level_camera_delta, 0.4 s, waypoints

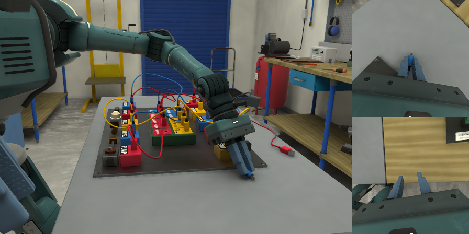R -130 133 228, 40 91 13, 30 0 -95, 36. L 163 315 676, 34 83 -44, -79 0 -62, 13. Base. Camera 336, 0 27 96, 100 0 0

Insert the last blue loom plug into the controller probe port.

L490419529515452518487
